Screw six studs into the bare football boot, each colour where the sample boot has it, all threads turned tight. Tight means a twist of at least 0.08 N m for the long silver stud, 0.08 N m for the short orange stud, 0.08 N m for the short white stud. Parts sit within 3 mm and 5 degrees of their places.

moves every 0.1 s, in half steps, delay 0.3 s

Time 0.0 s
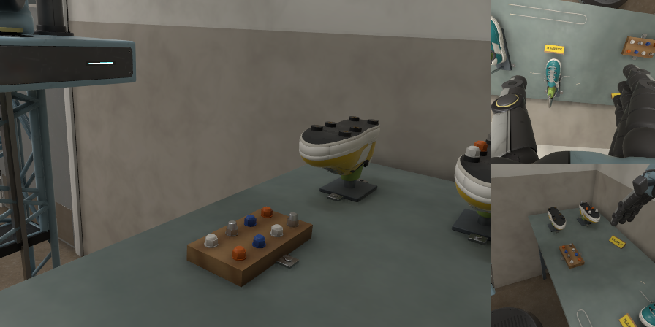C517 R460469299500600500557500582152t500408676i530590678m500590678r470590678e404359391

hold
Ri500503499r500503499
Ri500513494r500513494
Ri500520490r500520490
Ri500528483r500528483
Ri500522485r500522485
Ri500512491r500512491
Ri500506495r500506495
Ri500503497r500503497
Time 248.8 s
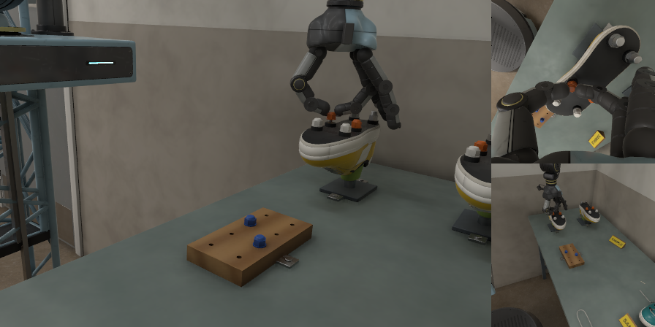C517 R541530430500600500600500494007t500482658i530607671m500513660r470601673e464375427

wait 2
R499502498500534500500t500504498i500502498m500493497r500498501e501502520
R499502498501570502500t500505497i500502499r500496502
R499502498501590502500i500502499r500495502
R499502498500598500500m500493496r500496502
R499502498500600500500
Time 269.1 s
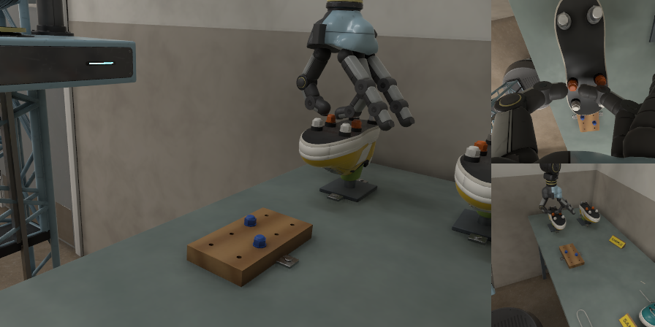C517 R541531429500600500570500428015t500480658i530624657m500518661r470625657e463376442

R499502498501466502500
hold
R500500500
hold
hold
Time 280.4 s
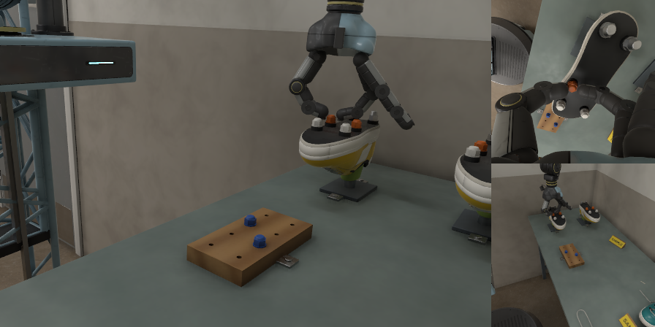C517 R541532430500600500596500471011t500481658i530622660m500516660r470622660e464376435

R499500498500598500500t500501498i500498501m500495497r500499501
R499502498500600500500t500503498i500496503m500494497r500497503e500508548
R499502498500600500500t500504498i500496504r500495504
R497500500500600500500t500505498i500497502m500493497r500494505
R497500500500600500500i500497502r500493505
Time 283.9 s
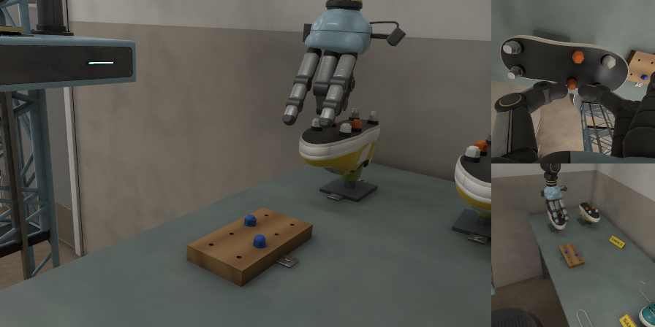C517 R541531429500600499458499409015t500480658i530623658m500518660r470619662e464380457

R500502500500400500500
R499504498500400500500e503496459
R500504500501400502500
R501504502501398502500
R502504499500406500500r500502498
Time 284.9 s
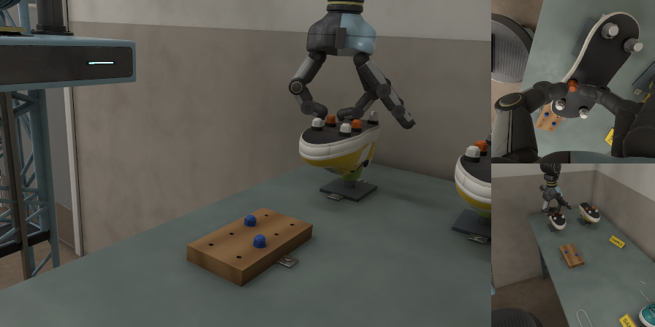C517 R541532430500600500598500479015t500479658i530624657m500518660r470623659e464376434

Rt500505500m500495500
R499498498500504500500t500505500
R500498500500514500500t500505500m500495500
R500500500500530500500t500500499m500499499
R500502500500558500500t500502497i500498502m500495497r500502498
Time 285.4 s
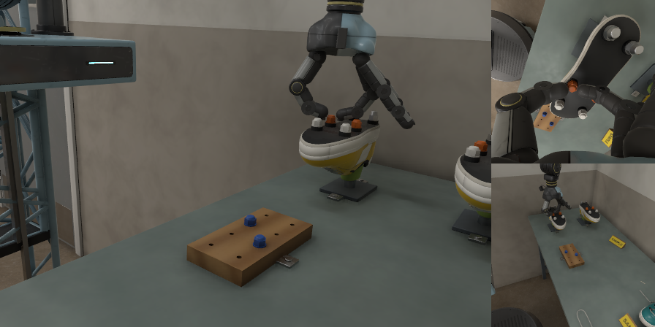C517 R541532429500600500598500478012t500481658i530624657m500516660r470622660e465376434

R500502500500584500500i500496503r500500499
R500500500500598500500t500504498i500495504m500494498r500499501
R497500500500600500500i500495504r500499501e499508550
R497500500500600500500t500505498i500496503m500493497
R497502500500600500500i500496504m500492496r500499501
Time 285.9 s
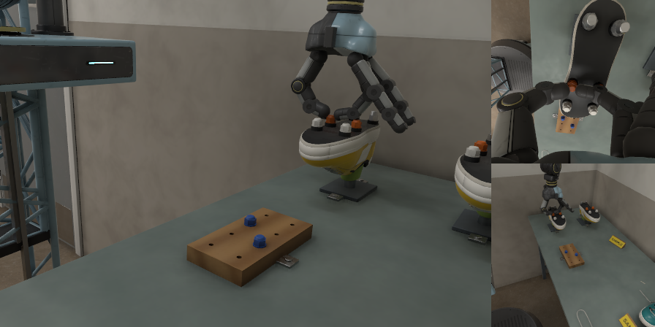C517 R541532429500600500581500441008t500482658i530623658m500513660r470620661e464377439

R499502498500600500500t500506497i500495504r500498502
R499502498500600500500i500494505m500491495r500497502
R497502500500600500500t500507497i500493505m500490495r500497502
R499502498500600500500t500507496i500493504m500489494
R500502500500600500500
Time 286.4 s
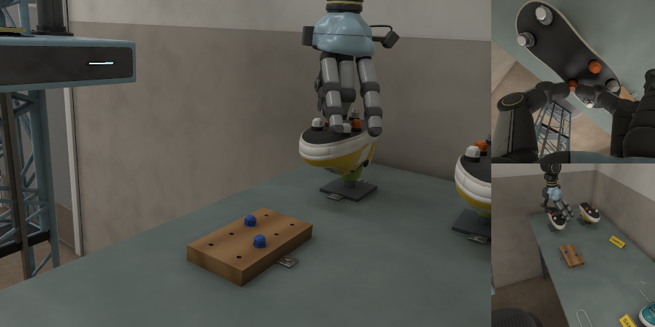C517 R541532429500600500500500400007t500483658i530616664m500513660r470618663e464379451

R500502500500598503500t500508495i500495503m500488493r500502498e502522557
R500502500501598502500t500509495i500496503m500487493r500502498
R499502498500600500500i500495503m500486492r500502498
R499502498500596500500
R499502498498584501500t500510494i500496502m500485491r500504498
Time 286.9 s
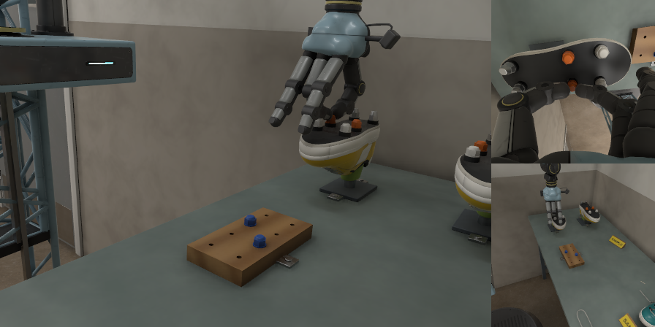C517 R541532430500600500415500448007t500483658i530606670m500513660r470609669e464384467

R499502498498568501500i500496502m500484491
R499502498500552500500t500511494i500496502m500483490r500502498
R499502498500536500500i500496502r500498501
R499502498500518500500t500512493i500496502m500482489r500495503
R500500500500500500500r500493504
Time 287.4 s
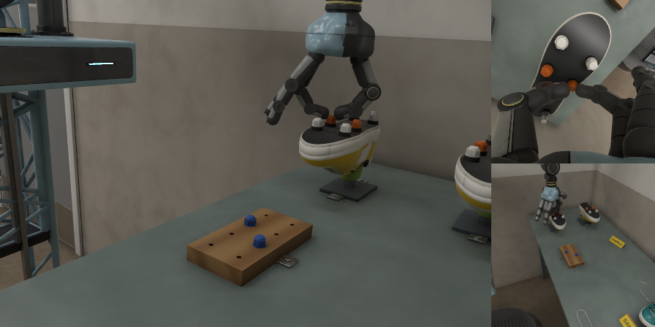C517 R541531430500600500402500517008t500483659i530601673m500514660r470609670e464388476

hold
Ri500498501r500495502
Rr500496502
Rr500496502
Rt500511493r500495502
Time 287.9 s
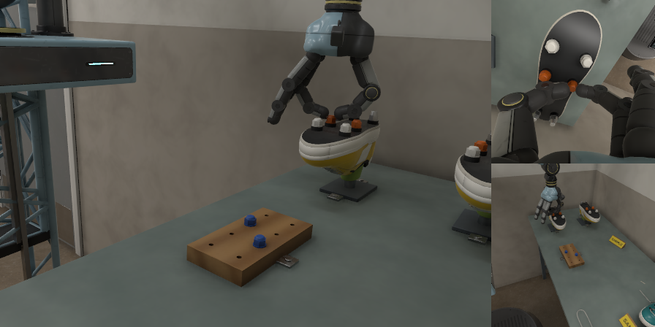C517 R541531430500600500405501531008t500482659i530596676m500514661r470601673e464389478

Rt500506497m500491496r500499500
Rt500499500i500501500m500499500r500502499
R500498500501500502500m500501500
Rt500499500
R500496500t500498500i500499500m500502500
R500494500t500497500i500510494m500504500r500510494
R499486498t500494499i500520488m500507499r500516490
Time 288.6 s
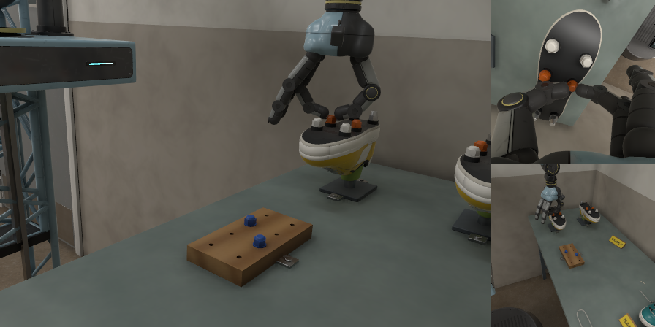C517 R541531430500600500405500531009t500482659i530596676m500514661r470599674e464389478

R499478498t500492499i500523486m500509499r500516490
R500460500t500490500i500518488m500510499r500514490
R500438500t500489500i500510492m500511500r500510492
R500426500t500488501i500505495m500511501r500507494
R499426498t500488506i500504496m500512506e465486517
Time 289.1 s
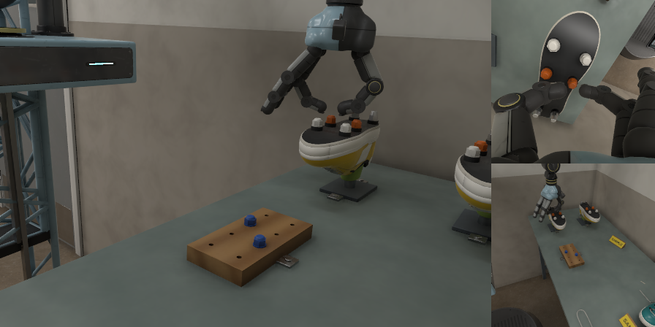C517 R541527430500600500405500531023t500475658i530616664m500522660r470615665e462387477

R502442499t500490508m500510509r500502498e476498527
R501464502e485500517
R500482500r500501499
R499494498t500498502
Rt500500501
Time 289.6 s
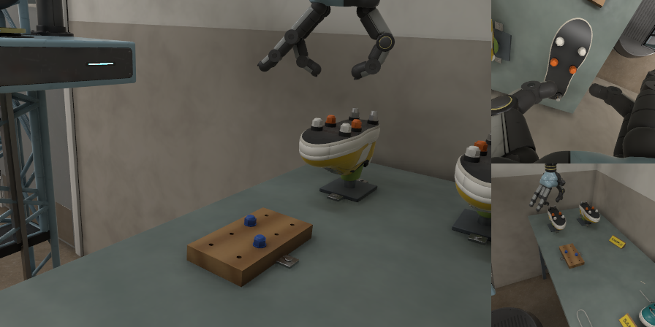C517 R541511430500600500405500531054t500461663i530620661m500538666r470624658e454383479

Rt500501499i500505496
hold
Rt500500499
Ri500501499
hold
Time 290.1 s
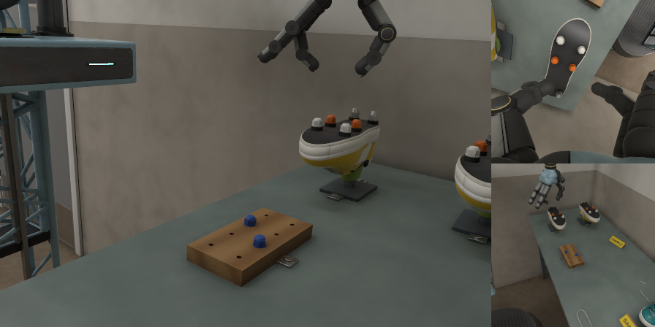C517 R541509430500600500405500531060t500457668i530621660m500541669r470624657e453383480

hold
hold
hold
hold
hold
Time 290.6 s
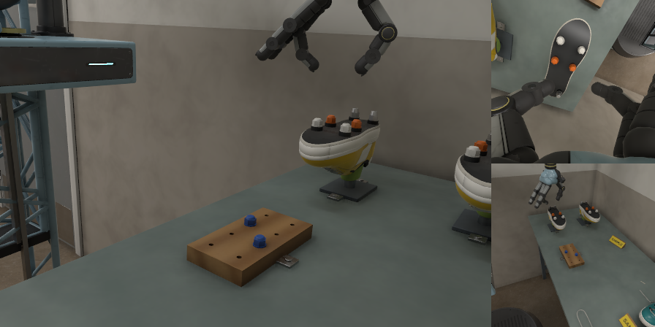C517 R541509430500600500405500531060t500458667i530625657m500541669r470624657e453383480

hold
hold
hold
hold
hold
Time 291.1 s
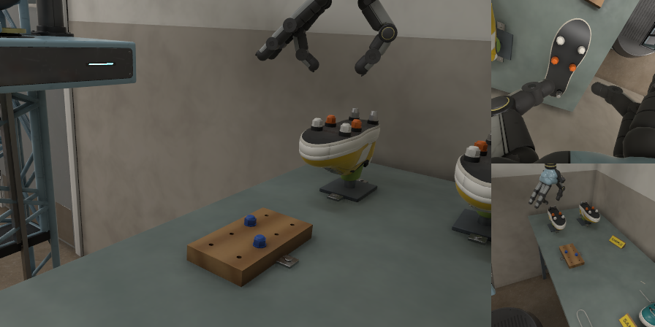C517 R541509430500600500405500531060t500458667i530625657m500541669r470624657e453383480

done
